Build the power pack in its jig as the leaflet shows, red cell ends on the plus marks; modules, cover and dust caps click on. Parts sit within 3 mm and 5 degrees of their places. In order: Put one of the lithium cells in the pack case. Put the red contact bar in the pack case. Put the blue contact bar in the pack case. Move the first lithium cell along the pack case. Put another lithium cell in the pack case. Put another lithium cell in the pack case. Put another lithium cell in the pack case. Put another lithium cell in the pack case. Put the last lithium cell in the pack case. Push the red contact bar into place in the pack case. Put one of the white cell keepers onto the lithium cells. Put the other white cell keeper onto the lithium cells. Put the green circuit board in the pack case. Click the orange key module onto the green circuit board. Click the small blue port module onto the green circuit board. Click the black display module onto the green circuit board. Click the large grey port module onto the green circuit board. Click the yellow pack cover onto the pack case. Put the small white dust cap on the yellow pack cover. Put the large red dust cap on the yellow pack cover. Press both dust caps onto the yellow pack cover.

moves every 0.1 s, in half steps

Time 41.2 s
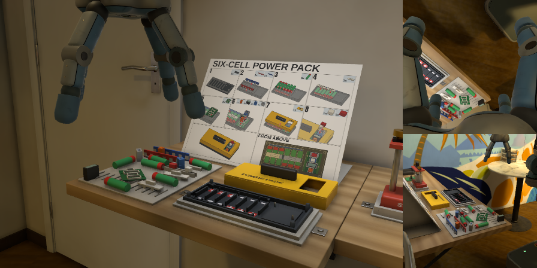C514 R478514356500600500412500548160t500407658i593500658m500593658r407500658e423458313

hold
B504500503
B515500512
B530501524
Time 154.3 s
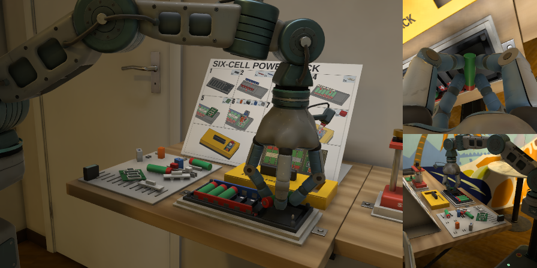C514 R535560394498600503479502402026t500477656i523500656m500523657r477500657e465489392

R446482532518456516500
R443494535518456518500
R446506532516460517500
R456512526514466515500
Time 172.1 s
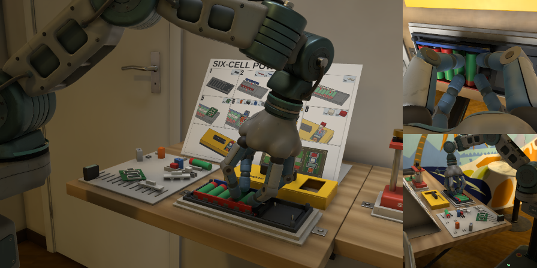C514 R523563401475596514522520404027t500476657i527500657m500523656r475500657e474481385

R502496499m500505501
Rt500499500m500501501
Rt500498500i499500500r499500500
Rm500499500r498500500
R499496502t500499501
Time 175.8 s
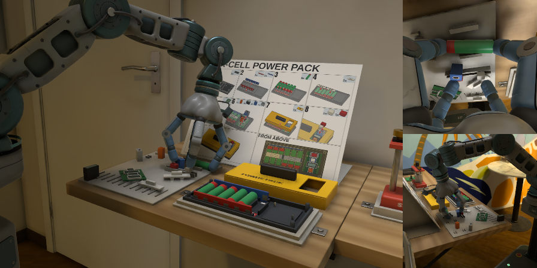C514 R494564449479595478505478402079t500444657i555500657m500542655r459500655e450484428

Rt500510499i482500497m500497499r503500499
Rt500511499i480500497m500492499r507500499
Ri479500497r508500499
Ri480501497r504500499
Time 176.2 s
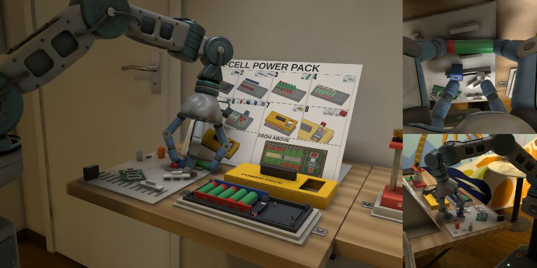C514 R494564449479595478505478402075t500444657i555500657m500539655r462500655e450484428

Ri480501497
hold
R498498499
R499488498i481501497m500501500r499500501
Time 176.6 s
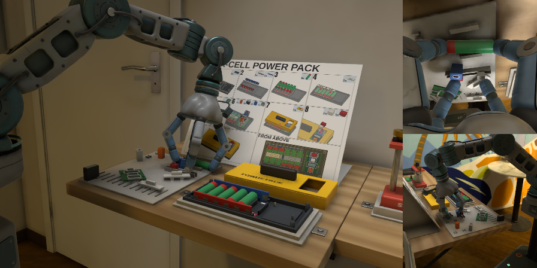C514 R494564449479595478505478403073t500445657i555500657m500537655r464500654e450484428

R504474495500496500500t500510499i482501497m500502500r498500501
R515464479500488500500
R526462464500480500500
R540468445499470502500t500511499i481501497m500499500r501500500
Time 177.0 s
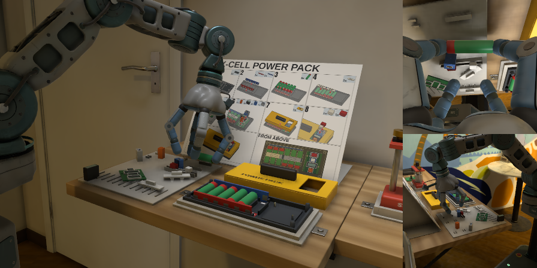C514 R497557445481595476513478403075t500444657i555500657m500539655r463500655e452478425

R548480431499462502500i481501497
R556490419500456500500i481501497
R558496413500452500500i481501497
R560500412500450500500i481501497
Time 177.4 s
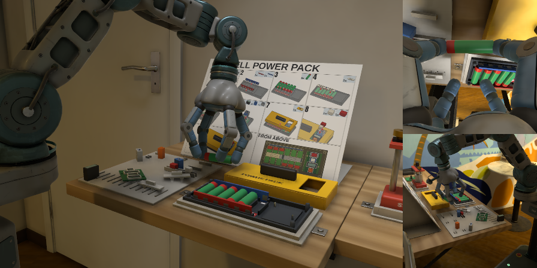C514 R509554429489595472543479412074t500444657i555500657m500538655r464500655e459472414

R563500410500450500500i482502497m500501500r499500500
R560500412498450499500t500510499i482502497
R560500412498450499500i483502497
R560500414500452500500t500511499i482502497
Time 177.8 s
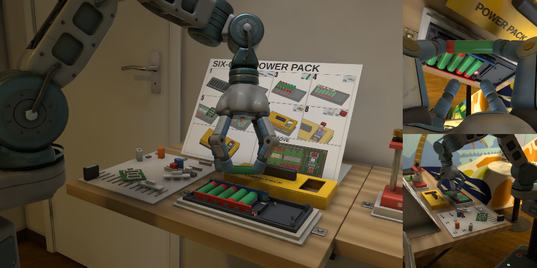C514 R521555412499595469569478430075t500444657i555500657m500538655r463500655e464469403

R557498415500452500500i481502497m500499500r501500500
R553500422500456500500i481502497
R549504429500460500500i481502497
R544510438501466498500i481502497
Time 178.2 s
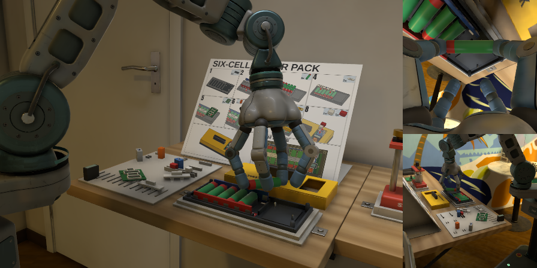C514 R533555395509595471588479457074t500444657i555500657m500538655r463500655e467466393

R535516448501472498500i481502497
R524522463501480498500i482502497m500501500r499500500
R518524476500486500500i482502497
R510522486500492500500i482502497
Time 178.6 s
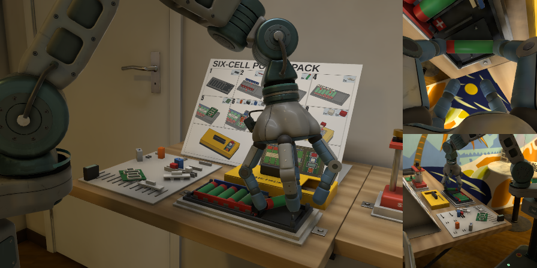C514 R540560385514595473595479476075t500444657i554500657m500538655r463500655e469466387

R504520493t500508499i487502498
R501512498t500503500i496501500
Rt500499500i501500500m500501500r499500500
Rt500497500i502500500m500503500r497500500
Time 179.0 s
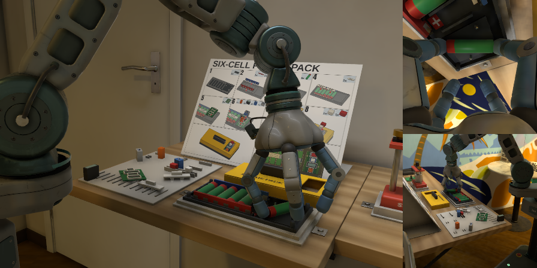C514 R541562384515595473595479477076t500443657i556500657m500539655r463500655e471467387

hold
hold
Rt500495500i504500500m500507501r493500501
Rt500494501m500514502r485500502
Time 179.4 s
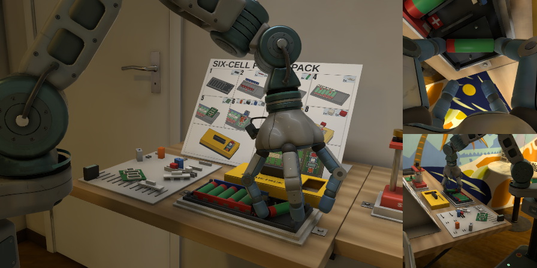C514 R541562384515595474595479477080t500442657i558500657m500541655r460500655e471467387

Rt500493501i504500500m500514502r485500502
Rt500496500i504500500m500510501r489500501
Ri507500500m500508501r491500501
R500500500t500502500i508500500m500506500r494500500
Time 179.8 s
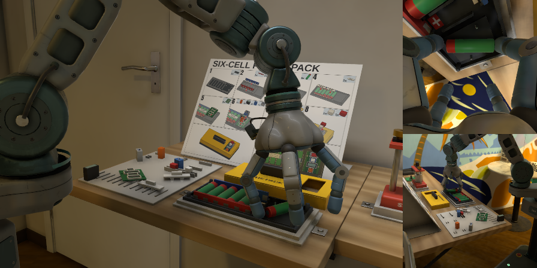C514 R541562384515595473595478477101t500436657i559500657m500557657r443500657e471467387

R501500498500498500500t500499500i511500500m500506500r494500500
R502500499t500501500i512500500
R502500499t500498500i515500499m500504500r496500500
Ri517500499
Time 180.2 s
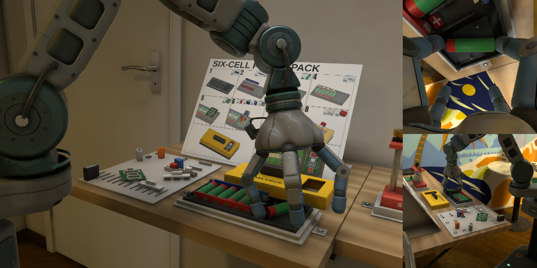C514 R541562383515595474595478477107t500437657i560500658m500563657r437500657e470467386

Ri518500499
Rt500498500i519500498
Ri521500498
R502494501t500497500i522500498
R500488500i523500497
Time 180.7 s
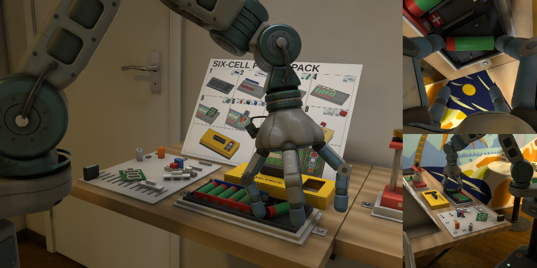C514 R541561383516595474595478477108t500436657i562500658m500564657r436500657e470466386

R500476500i523500497
R499468502i521500497
R502476501t500501500i499500500
R500490500i485500502
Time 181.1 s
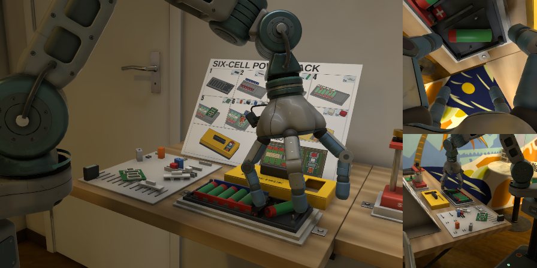C514 R541556383516595474595478478110t500434657i582500655m500564657r436500657e469465386

Ri483500502
hold
R500498500500502500500i494500500
R499490502502510501500
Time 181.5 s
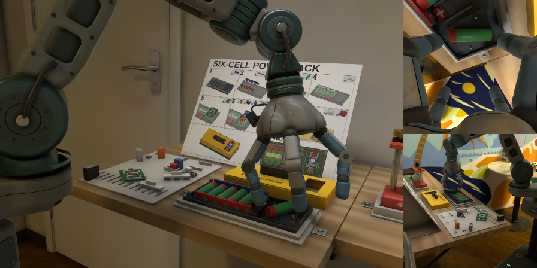C514 R541556383515595474595479476109t500435657i565500657m500564657r436500657e469465386

R499484504504520501500t500506500i494500500m500494500r506500500
R500484506506532502500t500512500i487500500m500488500r512500500
R500488508508542502500t500512500i488500500m500488500r512500500
R499494510510552503500t500512500i488500500m500488500r512500500
